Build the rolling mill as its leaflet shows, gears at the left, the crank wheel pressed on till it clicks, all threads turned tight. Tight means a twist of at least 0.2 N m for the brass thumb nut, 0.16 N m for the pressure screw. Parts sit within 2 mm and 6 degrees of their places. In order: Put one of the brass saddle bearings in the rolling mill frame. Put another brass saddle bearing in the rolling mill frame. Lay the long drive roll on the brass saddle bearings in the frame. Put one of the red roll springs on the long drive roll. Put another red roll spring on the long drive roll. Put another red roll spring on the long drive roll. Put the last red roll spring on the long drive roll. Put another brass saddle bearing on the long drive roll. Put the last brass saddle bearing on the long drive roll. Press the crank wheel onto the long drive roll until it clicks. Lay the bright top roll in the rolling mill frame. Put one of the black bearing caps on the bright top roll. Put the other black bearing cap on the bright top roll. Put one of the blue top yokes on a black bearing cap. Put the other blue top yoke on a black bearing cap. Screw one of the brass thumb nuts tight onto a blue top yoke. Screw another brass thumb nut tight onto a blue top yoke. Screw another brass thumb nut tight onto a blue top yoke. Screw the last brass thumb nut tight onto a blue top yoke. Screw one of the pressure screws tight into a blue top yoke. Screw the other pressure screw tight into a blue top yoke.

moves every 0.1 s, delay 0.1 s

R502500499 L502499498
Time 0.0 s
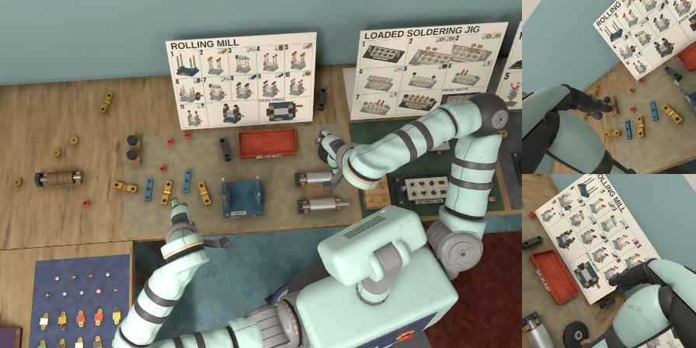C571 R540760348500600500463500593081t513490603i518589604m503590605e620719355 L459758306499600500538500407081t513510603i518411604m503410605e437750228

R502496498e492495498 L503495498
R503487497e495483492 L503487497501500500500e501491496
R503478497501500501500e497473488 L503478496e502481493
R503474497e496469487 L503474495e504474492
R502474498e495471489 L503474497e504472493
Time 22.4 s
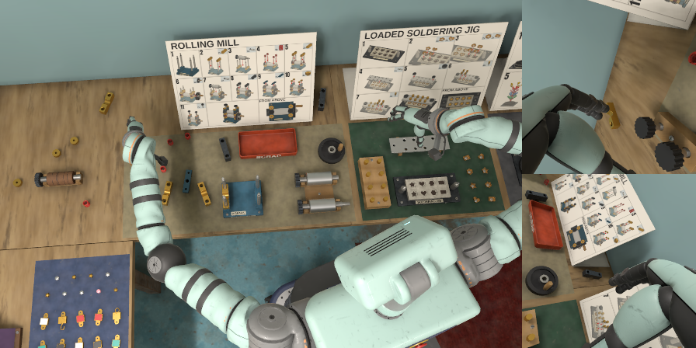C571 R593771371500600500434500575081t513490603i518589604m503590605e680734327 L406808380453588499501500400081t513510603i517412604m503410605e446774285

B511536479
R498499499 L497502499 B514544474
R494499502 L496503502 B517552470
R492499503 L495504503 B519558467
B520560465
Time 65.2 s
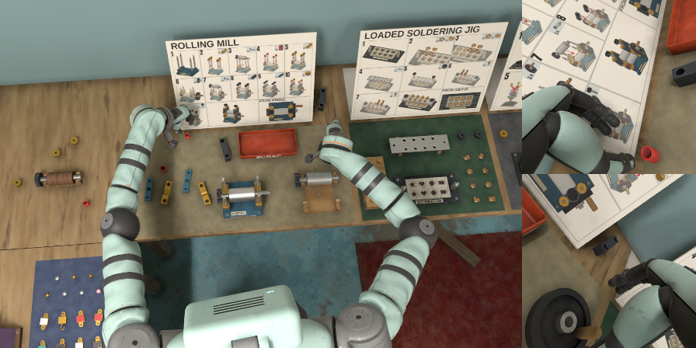C571 R555822384521598500502500600081t513490603i518588605m503589605e595777304 L442821396500600499441499419032t512483605i520439606m505439605e416772307

hold
L500509495
L500519493
L500520493501501500500
L500518495
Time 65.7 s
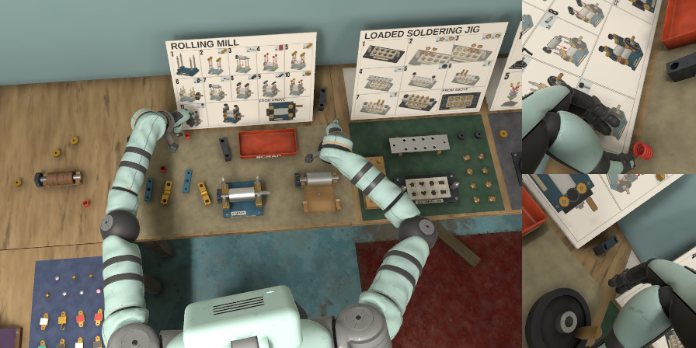C571 R555822384521598500502500600081t513490603i518588605m503589605e595777304 L442825395500600499441500419032t512483605i520439606m505439605e416775306

L500515497
L500513497
L500507497
hold
hold
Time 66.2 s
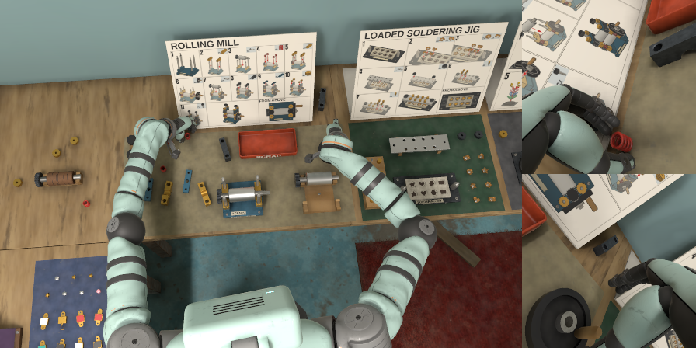C571 R555822384521598500502500600081t513490603i518588605m503589605e595777304 L442834395500600500441500419031t512483605i520439606m505439605e418778305

Lt500496500i500505500m500502501
Lt500494500i500507500m500504501
Lt500494500m500505500
Lt500495500i500507500m500506500
Lt500495500i500507500m500506500
Lt500496500i500507500m500505500
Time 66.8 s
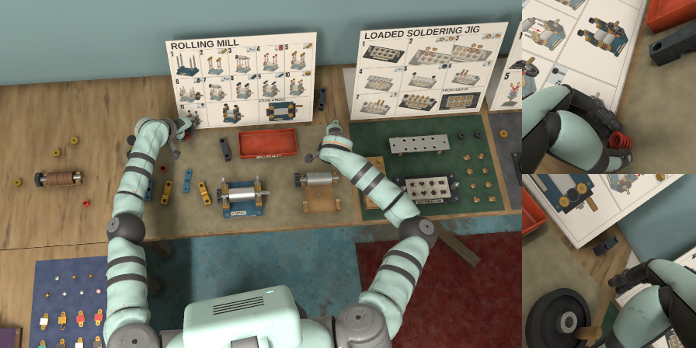C571 R555822384521598500502500600081t513490603i518588605m503589605e595777304 L442834395500600500441500419020t513477605i520446606m505444605e418778305

Lt500495500i500507500m500506500
Lt500499500m500506500
Li500502499m500506500
Lt501494498i499505498m500502498
Lt501488497i499505498m500502498
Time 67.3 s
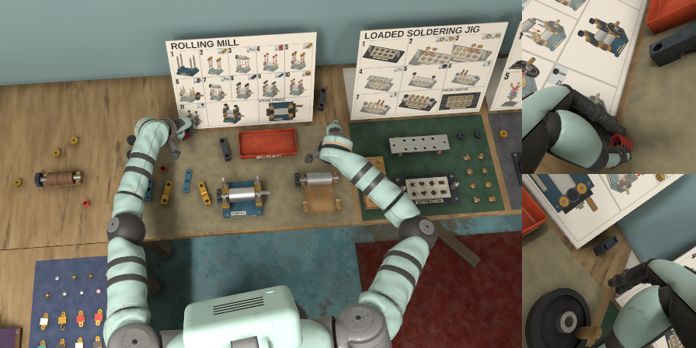C571 R555822384521598500502500600081t513490603i518588605m503589605e595777304 L442834395500600500441500419011t512476605i520453606m505451606e418778305

hold
Lt501490497i499505498
Li499506498m500504498
hold
hold
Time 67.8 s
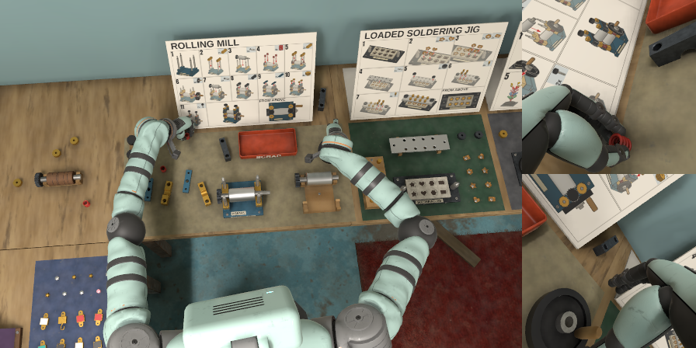C571 R555822384521598500502500600081t513490603i518588605m503589605e595777304 L442834395500600500441500419009t512473604i520453606m506450606e418778305

hold
hold
L500497497
hold
hold
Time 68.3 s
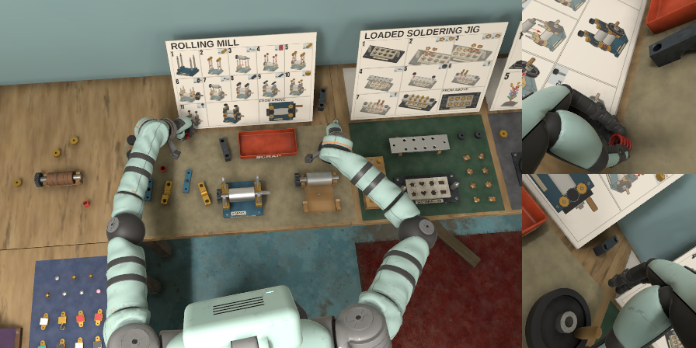C571 R555822384521598500502500600081t513490603i518588605m503589605e595777304 L442834395500600500441500419009t512473604i521453606m506450605e418778305

hold
L502486495500499500500
L505473493500498500500t503491498
L511469488500495500500
L519471482500492500500t503489497i498506498m499504498
L526470477500490499500t502488497i498507498m499505498
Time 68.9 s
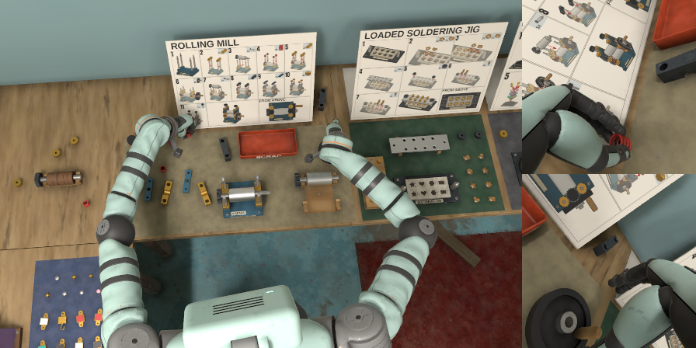C571 R555822384521598500502500600081t513490603i518588605m503589605e595777304 L445825392499600500444500417009t513474605i521453606m506451605e411777303

L529468475500488499500t502488496i498507497
L532471473499487500500i498508497
L535475472499487500500
L535476471500486500500
L535477471500486499500
